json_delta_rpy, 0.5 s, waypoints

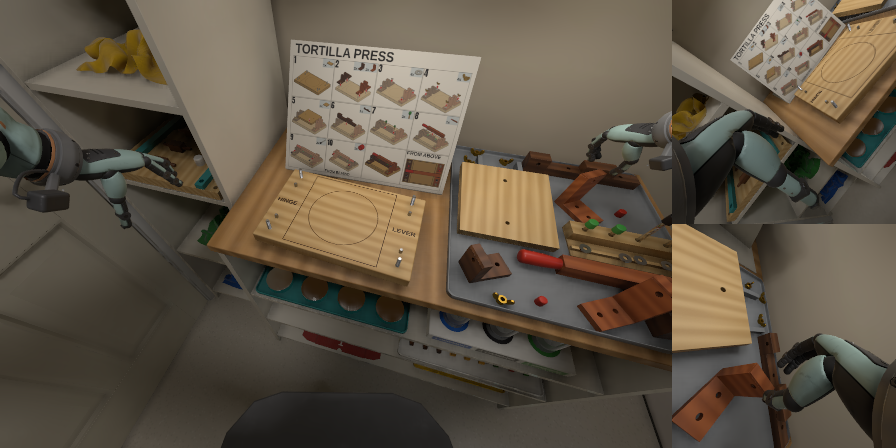R 593 -556 129, 8 -28 -96, 95 30 -1, 35, tips 13 16 104, 18 63 105, 3 63 105. L 432 299 182, 0 0 -100, -91 42 0, 81, tips 13 10 103, 18 -89 104, 3 -90 105. Base. Camera 146 0 498, 61 1 -80, 1 -100 0

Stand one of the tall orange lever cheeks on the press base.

{"right": {"position": {"x": 2.0, "y": -2.0, "z": -8.0}, "rotation": {"roll": -0.5, "pitch": -0.4, "yaw": -0.1}, "grip": 0.44, "thumb": {"thumb_x": 0.1, "thumb_y": -0.6, "thumb_z": 0.1}, "index": {"index_x": 0.0, "index_y": 0.4, "index_z": 0.1}, "middle": {"middle_x": 0.0, "middle_y": 0.2, "middle_z": 0.1}}, "left": {"position": {"x": -0.6, "y": 0.6, "z": 0.1}, "rotation": {"roll": -0.1, "pitch": -0.2, "yaw": 0.0}}, "base": {"forward": -0.1, "left": 0.0, "turn_left": 0.0}}
